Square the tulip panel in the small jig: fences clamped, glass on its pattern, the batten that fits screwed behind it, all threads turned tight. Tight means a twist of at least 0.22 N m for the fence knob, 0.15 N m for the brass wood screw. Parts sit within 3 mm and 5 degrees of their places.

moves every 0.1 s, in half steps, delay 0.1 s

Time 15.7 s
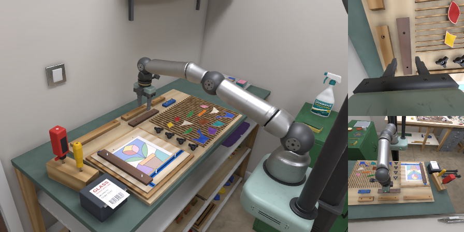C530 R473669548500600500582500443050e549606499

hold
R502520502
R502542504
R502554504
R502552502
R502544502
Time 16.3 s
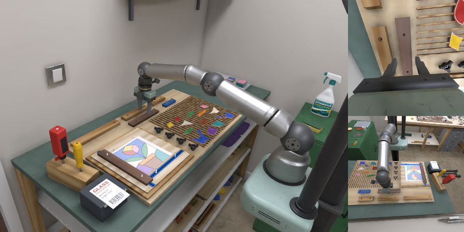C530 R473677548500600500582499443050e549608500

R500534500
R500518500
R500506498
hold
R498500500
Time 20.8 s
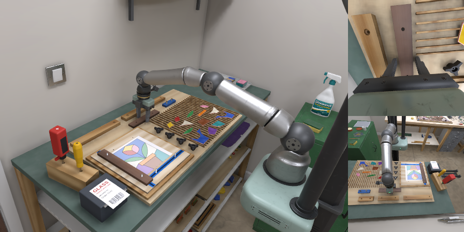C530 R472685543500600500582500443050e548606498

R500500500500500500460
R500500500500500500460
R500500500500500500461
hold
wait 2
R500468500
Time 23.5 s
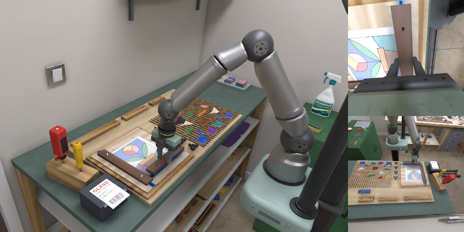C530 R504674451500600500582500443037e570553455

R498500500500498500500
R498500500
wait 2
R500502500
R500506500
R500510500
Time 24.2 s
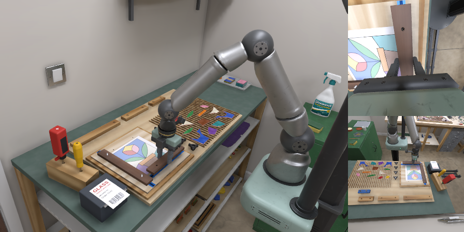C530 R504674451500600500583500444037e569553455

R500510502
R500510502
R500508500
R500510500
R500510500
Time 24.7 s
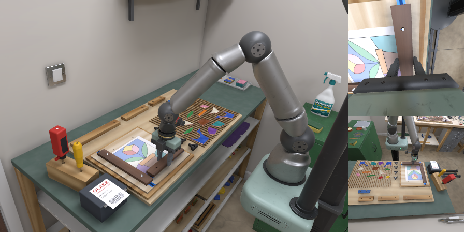C530 R504677452500600500583500444037e567554455

R500510500
R500510500
R500510502
R500508502
R500504500
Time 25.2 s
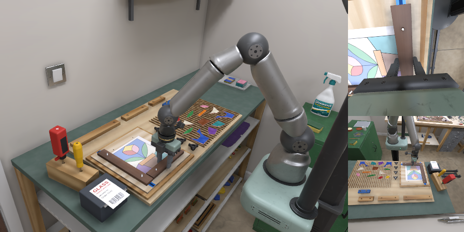C530 R504680452500600500583500444037e566555455

hold
hold
R500500500500500500510
R500500500500500500509
hold
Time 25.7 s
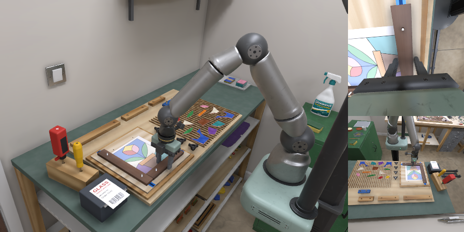C530 R504680452500600500583500444046e566555455

hold
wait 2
R507468505500496500504
R516440519500488500500
R545454550500462500500
R570482579500436500500
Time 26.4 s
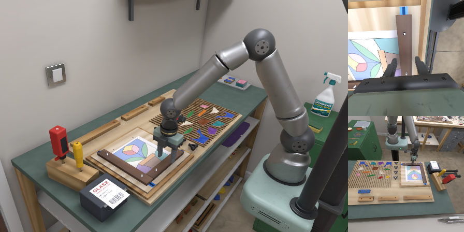C530 R507672455500600500587500451050e571552456

R582496594500426500500
R586498596500424498500
R584500594500426498500
R577500589500430500500e555488545
R561500570500442500500e544492536
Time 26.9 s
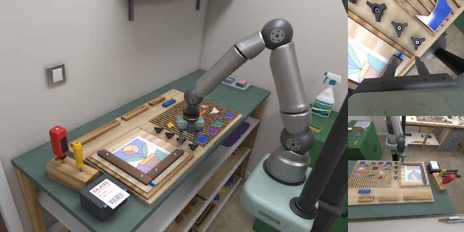C530 R529671481500600500598500518050e587545468

R543502552500460498500
R523500526500478498500
hold
R500500500
hold
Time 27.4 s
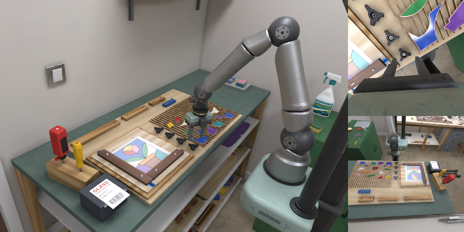C530 R538671490500600500590500543050e594544473

R500504500
R500526500
R500548498
R500552498
R500544500
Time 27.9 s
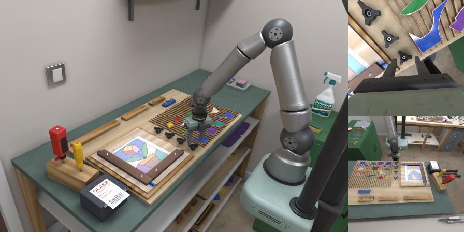C530 R538678490501600500590500543050e591546476

R500526500
R500510500
hold
hold
R498500500500500500460
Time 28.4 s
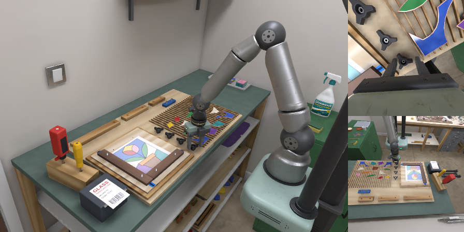C530 R538683490500600500590500543050e586549478

R500498500500500500460
R500500500500500500460
R500500500500500500490
R500500500500500500490
R500500500500500500490
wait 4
R500470500
R498442496500496500500
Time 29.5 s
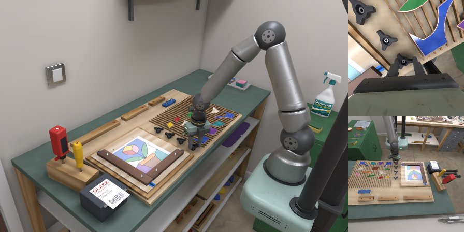C530 R537683490500600500590500543037e586549478

R484430485500472502500
R467438471500446500500
R456462460500428498500
R449488455500416500500
R445500453500412500500
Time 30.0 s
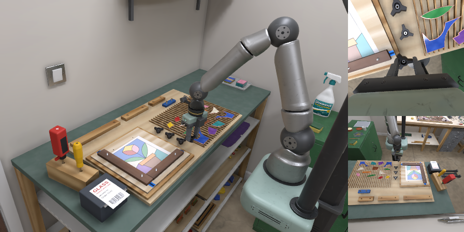C530 R530668483500600500563500578037e592545474

R447502453500414500500e470522525
R449502455498418500500
R456504460498426500500
R469518471500446502500
R482530484500470502500
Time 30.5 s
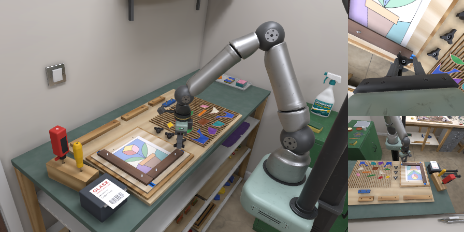C530 R517668471501600500496500600037e585550479

R493522495
R500506498500498500500
hold
hold
hold
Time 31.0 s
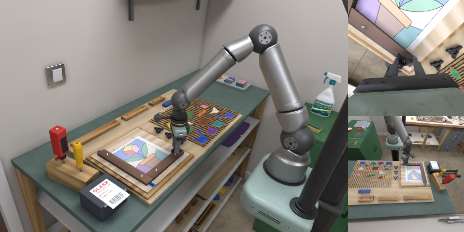C530 R515672469500600500482500598037e581553480

hold
R500502502
R498504504
R498506502
R500506500
R500508500
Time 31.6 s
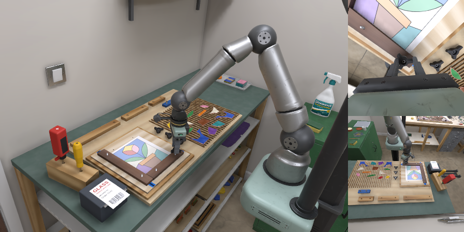C530 R515673470500600500482500598037e580553481

R500508500
hold
R500500500500500500500
hold
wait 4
R500500502500500500511
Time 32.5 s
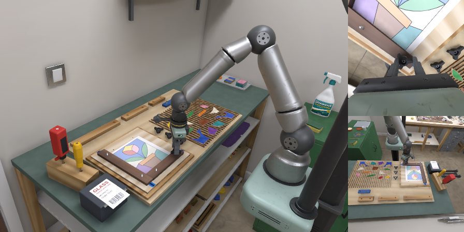C530 R515674469500600500482500598037e580554481

R496500502
R470500503502494500500
R448500507502488500500
R455502529500486500500
R479500552500486500500
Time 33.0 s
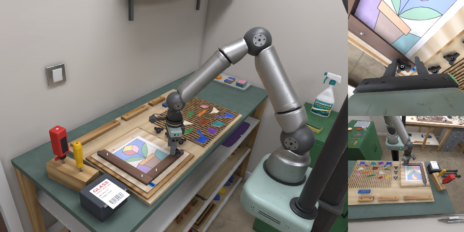C530 R508674471500600500476500597048e575558484

R514500555500488500500
R542500538500486500500
R556500515500486502500
R556500494500486500500
R539500466500486500500
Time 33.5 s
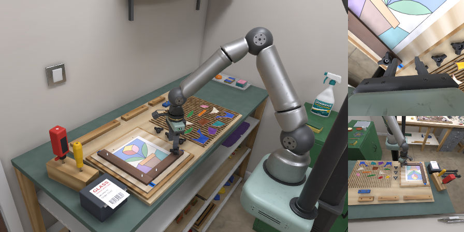C530 R514674481500600500465500594048e581556487

R517500444500486500500
R482500443500486498500
R453502456500486498500
R438502478500486500500
R438500502500488500500e464534520
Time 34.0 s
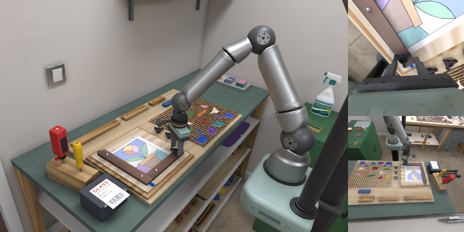C530 R514675469501600500452500588048e579555483

R453500531498488500500
R475500553498486502500
R510500555500486502500
R541500544502488500500
R554500519500486500500
